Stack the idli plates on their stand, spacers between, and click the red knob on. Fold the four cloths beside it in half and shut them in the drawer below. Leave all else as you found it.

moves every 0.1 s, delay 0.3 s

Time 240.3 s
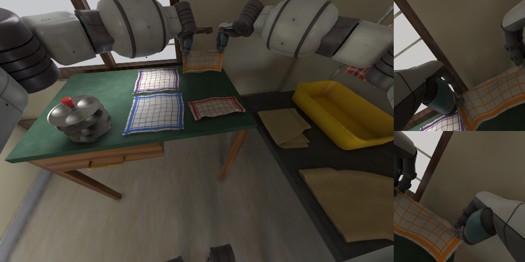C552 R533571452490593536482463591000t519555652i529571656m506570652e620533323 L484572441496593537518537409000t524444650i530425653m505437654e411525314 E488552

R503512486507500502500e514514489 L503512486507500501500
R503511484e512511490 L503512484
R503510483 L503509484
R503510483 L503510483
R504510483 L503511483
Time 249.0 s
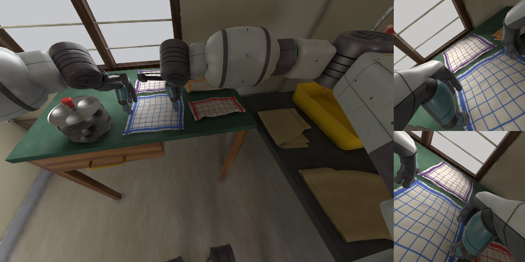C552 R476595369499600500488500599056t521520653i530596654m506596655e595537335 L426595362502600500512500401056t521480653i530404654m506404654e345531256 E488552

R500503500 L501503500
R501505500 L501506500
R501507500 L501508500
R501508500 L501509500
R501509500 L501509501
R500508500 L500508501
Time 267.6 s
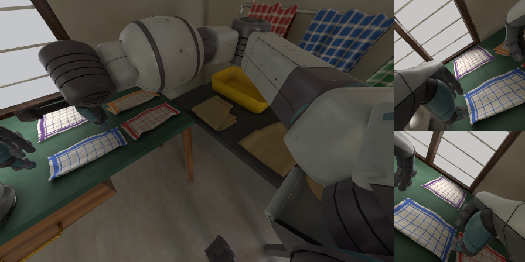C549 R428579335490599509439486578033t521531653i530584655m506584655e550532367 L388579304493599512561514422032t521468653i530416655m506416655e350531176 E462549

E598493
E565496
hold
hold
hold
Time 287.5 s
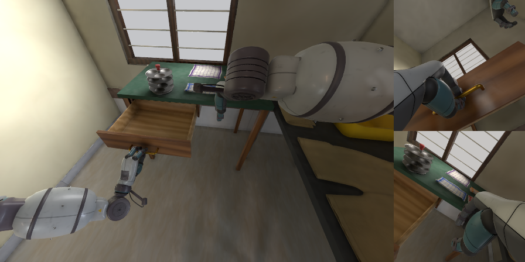C546 R522579354499599514512486598033t521531653i530584655m506584655e632533291 L432634346514523596497597477000t521450651i529439653m505446651e340576259 E507546

Lt498508501i500490501m499487502
Lt498511501i500488500m499483502
Lt499512501i500488501m499482502
Lt500511501i500489500m500485501
Lt501510501i500490500m500487500
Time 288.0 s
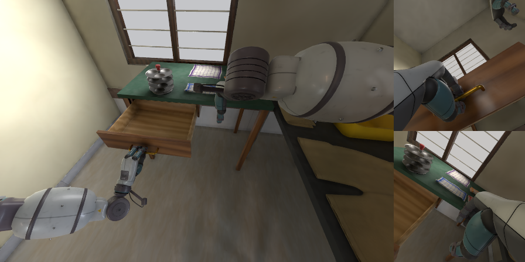C546 R522579354499599514512486598055t521520653i530596655m506596655e632533291 L432634346514523596497597477002t521457651i531431655m507439653e340576259 E507546

Lt501510501i499490500m500489500
Lt501510500i499489500m500489500
Lt500510500i499486500m500490500
Lt500506500i500487500
Lt500501500i500489500
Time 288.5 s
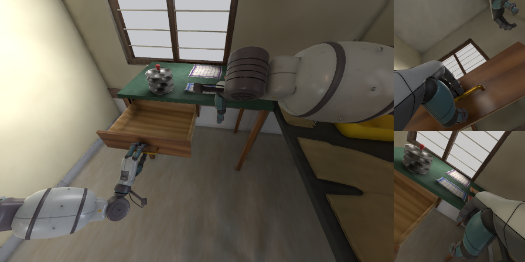C546 R522579354499599514512486598056t521520653i530596655m506596655e632533291 L432634346514523596497597477040t521475653i530415655m506414655e340576259 E507546

Li500491500
Lt501497500
hold
hold
Li500495500
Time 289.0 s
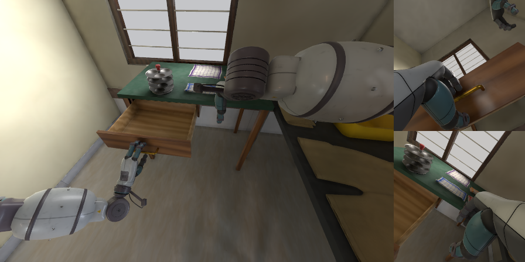C546 R523579354499599514512486598056t521520653i530596655m506596655e632533291 L431634345514523596496597477057t521481653i530403654m506404655e340576259 E507546

hold
hold
Li500496501
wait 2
L499500497i500496501
L498499489499499500500
L496496480498499500500i500501500
L495490474499499500500i500504499
L496481478498499500500
L497470488496499501500i500503500
L497463497495500501500
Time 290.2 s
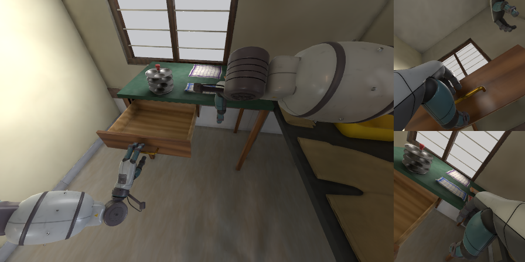C546 R522579354499599514512487598056t521520653i530596655m506596655e632533291 L430633341514524596497597476058t521480653i530399655m506404655e338575256 E507546

L498462501495500500500
L499463508494500500500
L500464515493500501500
L501468522491501502500
L503474528488501502500
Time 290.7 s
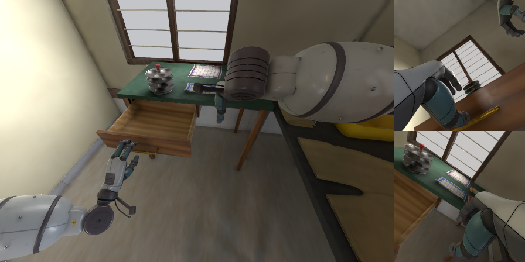C546 R523579354499599514512486598056t521520653i530596655m506596655e632533291 L429618335512531594496595469056t522480653i530404655m506404655e332562248 E507546

L505478533487500501500
L507479534487500501500
L510481531487500502500
L513483527486500502500
R500499502 L516485525485500502500e505496520
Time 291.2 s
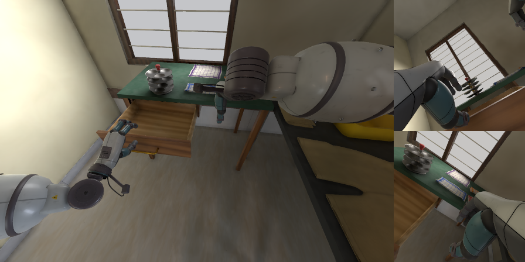C546 R522579354499599514512486598056t521520653i530596655m506596655e632533291 L430603347511549586494587451056t522480653i530404655m506404655e329550244 E507546

R501499504 L519485524485500502500e507499525
R502499508499500500500 L523484526483500502500
R502499512 L524485524483501502500
R502498515499500500500 L522486523485500502500
R502497516499500500500 L521486523485500502500
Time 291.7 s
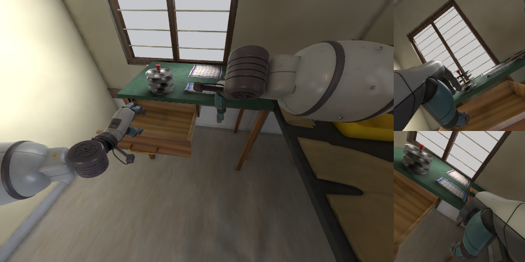C546 R523579355499599514512486598056t521520653i530596655m506596655e632533291 L437596361509570571491571431056t522480653i530404655m506404655e331548252 E507546

R503497516499500501500 L523486521485500502500
R503498516499500501500 L525486519485500502500
R503498517499500500500 L529485517485500502500e525491544
R502497517499500500500 L532484514485500501500
R502497517499500500500 L533483512485500501500
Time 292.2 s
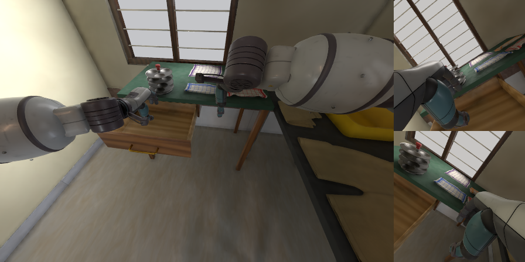C546 R524578363499599511512489599056t521520653i530596655m506596655e631533292 L449589372506588547489548413056t522480653i530404655m506404655e339549272 E507546

R502498516499500500500 L534484511485500501500
R502497515499501501500 L532485511487500501500
R503498513499501501500 L527487509489500501500e527489530
R502498510 L521490507491501500500e522489522
R500498507 L515492505494500500500
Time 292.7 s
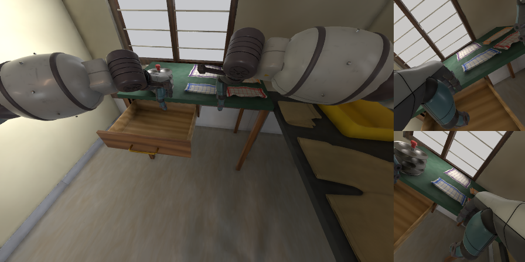C546 R525577372499600509512492599056t521520653i530596655m506596655e628532294 L465581379504598521488521403056t522480653i530404655m506404655e354545295 E507546

R500499504500500500500 L508496502497500500500
hold
L500500500
hold
hold
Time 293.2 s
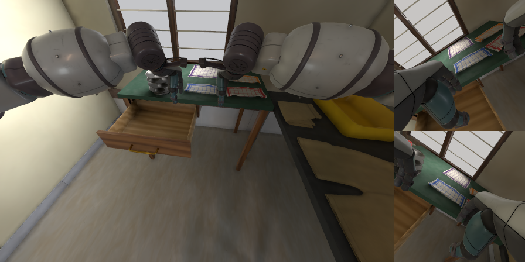C546 R526576377498600507513493599056t521520653i530596655m506596655e627532295 L476577381504600506487506401056t522480653i530404655m506404655e365541306 E507546

Le500494500
L500500501e498484499
Le497478498
Le498477498
Le499476498
Le500476498
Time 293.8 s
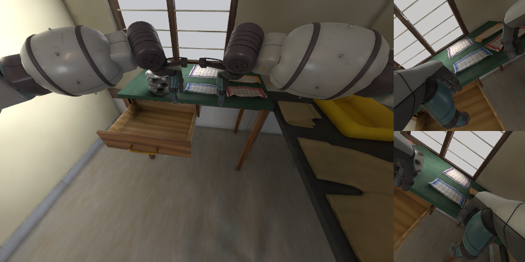C546 R526576377498600507513493599056t521520653i530596655m506596655e627532295 L476577382504600506487506401056t522480653i530404655m506404655e365538306 E507546

Le500479498
Re500500500 Le501478498
R500500500 L499500500e501478498
Le502476497
Le502482498
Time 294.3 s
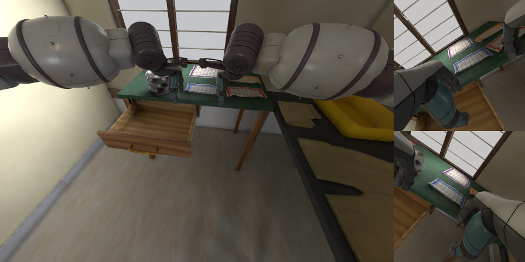C546 R526576377498600507513493599056t521520653i530596655m506596655e627532295 L476577382504600506487507401056t522480653i530404655m506404655e364526305 E507546

hold
hold
hold
hold
hold
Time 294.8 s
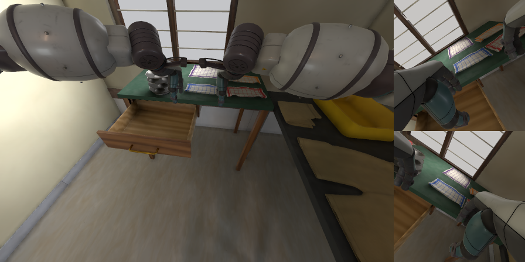C546 R526576377498600507513493599056t521520653i530596655m506596655e627532295 L476577382504600506487506401056t522480653i530404655m506404655e365516304 E507546

B503500500
B511500500
B524500500
B537500500
B548499499
B556499499
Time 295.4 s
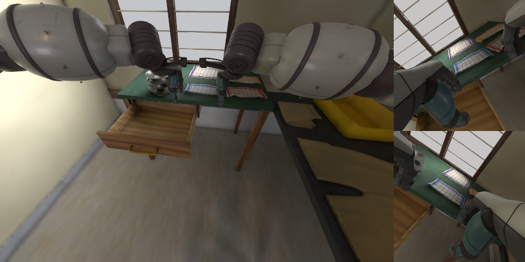C546 R526576377498600508513493599056t521520653i530596655m506596655e627532296 L476576382504600506487507401056t522480653i530404655m506404655e365516305 E507546

B562499499
B564499499
B564499499
B561499499
B555500499
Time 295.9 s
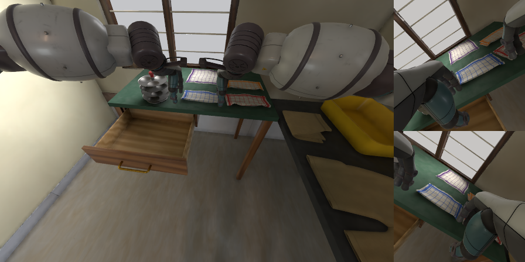C546 R526576377498600507513493599056t521520653i530596655m506596655e627532295 L476577382504600506487507401056t522480653i530404655m506404655e365516304 E507546

B547500499
B538499499
B526499500
B513500500
hold
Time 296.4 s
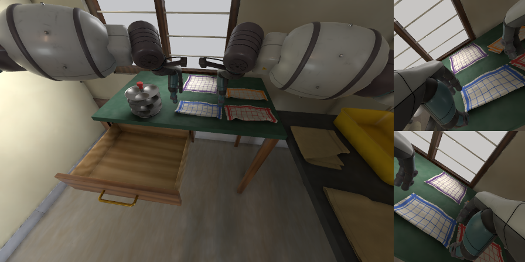C546 R526576376498600507513493599056t521520653i530596655m506596655e627532294 L476577381504600506487506401056t522480653i530404655m506404655e365516303 E507546

hold
hold
hold
hold
hold
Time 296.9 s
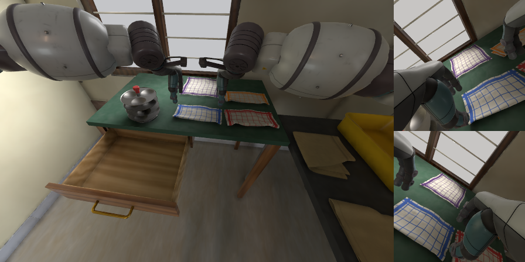C546 R526576377498600507513493599056t521520653i530596655m506596655e627532295 L476577382504600506487506401056t522480653i530404655m506404655e365516304 E507546

hold
hold
hold
R500500501 L500500501
R500501506 L501501506
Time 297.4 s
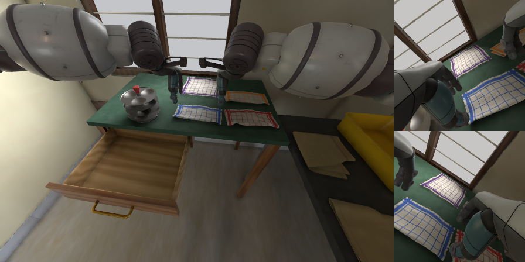C546 R526576377498600507513493599056t521520653i530596655m506596655e627532295 L476577382504600506487506401056t522480653i530404655m506404655e365516304 E507546

R501501512 L501501512
R502502521 L502502522
R502503529 L502502530
R502503535499501500500 L503503535499501500500e516500513
R503503537 L503503537e517498513
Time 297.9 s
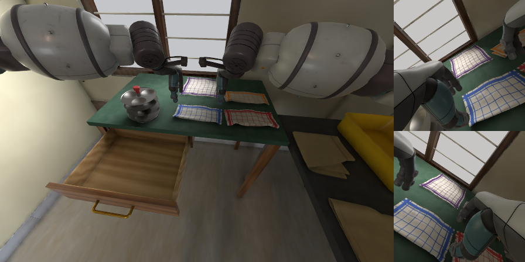C546 R526576379498600507513493599056t521520653i530596655m506596655e626532296 L476577384504600506487506401056t522480653i530404655m506404655e366516305 E507546

R503502537 L504502539e519498514
R503504537 L503503538
R503502538500500500500 L504501538501500501500
R503503538 L503503538
R503503538500501500500 L503503539500500500500e522502514
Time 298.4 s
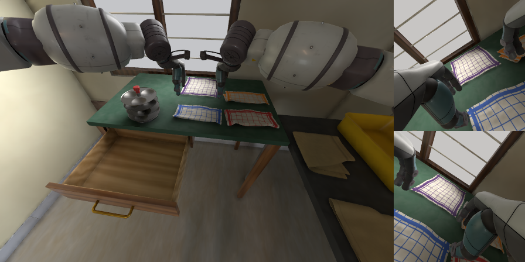C546 R527578397498600505514495599056t521520653i530596655m506596655e620533301 L477579403504600504486505401056t522480653i530404655m506404655e375517312 E507546

R503504538 L503503539
R503503538 L504502538501501500500
R503503537 L503503538
R502504537501501500500 L503503539e527505514
R502506537500501500500 L503505538500500501500e531503514
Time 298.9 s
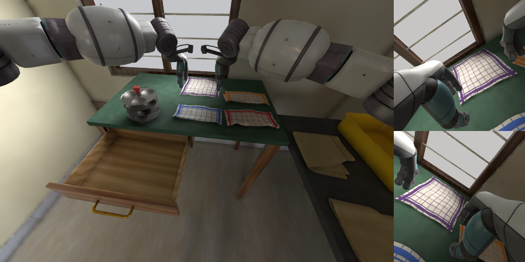C546 R529579417498600504514497599056t521520653i530596655m506596655e609534308 L479580423503600503486504401056t522480653i530404655m506404655e387518320 E507546

R503508537 L504507538
R504510537500501500500 L504510537500500500500
R503515535 L504515536500501500500
R502517535500501499500 L504517535500501501500
R503519534500501499500 L504519534500500501500
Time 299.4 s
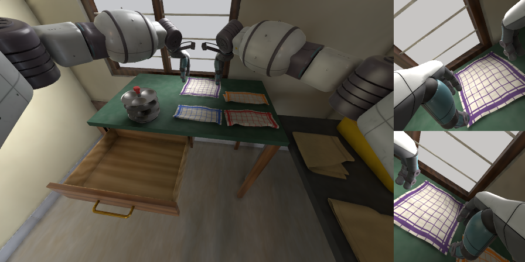C546 R531582437498600503515498599056t521520653i530596655m506596655e594535315 L481582444502600502485503401056t522480653i530404655m506404655e403522328 E507546

R503520532500501500500 L504519533500500501500
R503520527500501500500 L503520528
R502518521 L503519522500500500500
R501515513501500499500 L501515514
R500512506 L501511506
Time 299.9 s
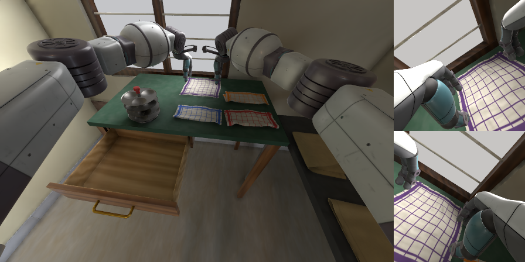C546 R533591455498600500517500599056t521520653i530596655m506596655e572539322 L483591463502600500483500401056t522480653i530404655m506404655e426532335 E507546

R501506502 L500505502
L500502500501500501500
hold
hold
R499502500 L500502500
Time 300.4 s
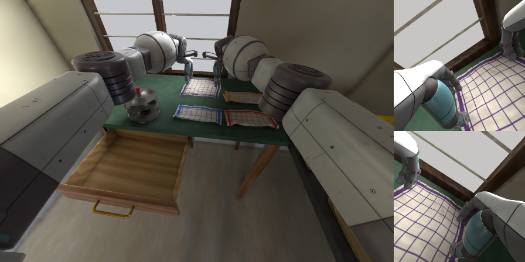C546 R533598461498600500517500599056t521520653i530596655m506596655e557542323 L483599469502600499483500401056t522480653i530404655m506404655e440538336 E507546

R500504500 L501503500
R500505499 L501505499
R501506499 L501507498
R500508499 L500508498
R500509499 L500508499e496500500
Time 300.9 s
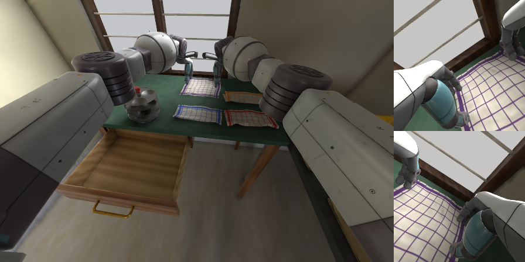C546 R533599461499600500517500599056t521520653i530596655m506596655e557542324 L483599469501600500483500401056t522480653i530404655m506404655e440539336 E507546

R500508499 L500507499
R501506500 L500507499
R500503500 L500504500
R500503500 L500503500
R500502500
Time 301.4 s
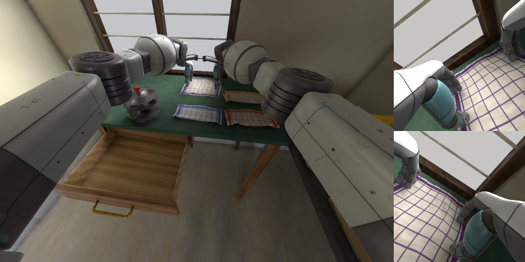C546 R534602460499600500517500599056t521520653i530596655m506596655e560544323 L484603468501600500483500401056t522480653i530404655m506404655e438539336 E507546

L500501500
hold
hold
R500501500 L500501500
R500502500 L500503500
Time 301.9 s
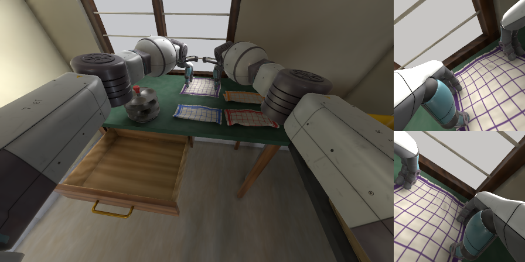C546 R534603461499600500517500599056t521520653i530596655m506596655e559545323 L484604468501600500483500401056t522480653i530404655m506404655e438540336 E507546

R500504500 L501504500
L501504500
R500504499 L500504500
R500505500 L500505500
R500505500m501499500
L500505501
